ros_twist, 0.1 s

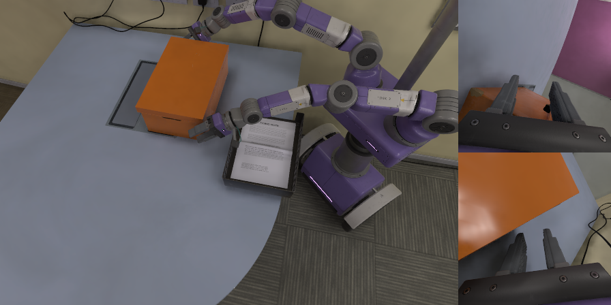R 511 -740 830, 73 -35 -59, 22 -70 68, 30. L 708 -273 843, 85 -33 -41, 41 -6 91, 52. Camera 926 325 1769, -26 -44 -86, -84 54 -2

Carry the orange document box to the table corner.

right_twist: {linear: {x: 0.012, y: 0.017, z: 0.000}, angular: {x: 0.00, y: 0.00, z: 0.00}}
right_gripper: {position: 0.030}
left_twist: {linear: {x: -0.005, y: -0.012, z: -0.004}, angular: {x: 0.00, y: 0.00, z: 0.00}}
left_gripper: {position: 0.052}
